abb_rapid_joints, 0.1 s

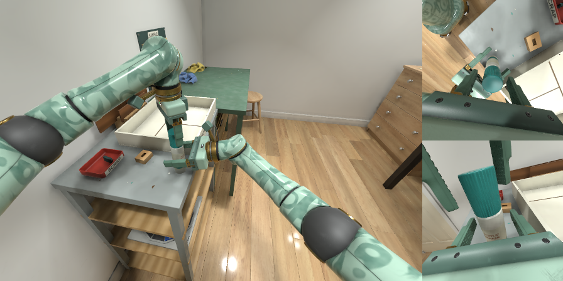R joints 74 -7 -53 43 -81 62 -98, 616 192 72, -2 98 -19, 100 2 1, 75. L joints 101 25 -66 74 135 -141 -132, 617 174 148, 0 0 -100, 80 60 0, 65. Torso joints 198. Base. Camera 218 12 444, 79 10 -60, 13 -99 0
T_ROB_R: MoveAbsJ [73.9,-7.3,-52.6,42.7,-81.1,62.4,-98.4], vmax, fine, tool0;
T_ROB_R: g_MoveTo 74.8;
T_ROB_L: MoveAbsJ [100.8,25.4,-66.3,74.2,134.7,-141.2,-131.8], vmax, fine, tool0;
T_ROB_L: g_MoveTo 64.9;
Set_torso [197.8];
Set_base [0.0,0.0,0.0];

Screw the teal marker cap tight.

T_ROB_R: MoveAbsJ [72.9,-3.4,-52.9,47.9,-81.3,62.8,-96.3], vmax, fine, tool0;
T_ROB_L: MoveAbsJ [103.8,25.2,-67.7,73.1,138.1,-142.5,-130.8], vmax, fine, tool0;
Set_base [0.1,-0.1,0.0];
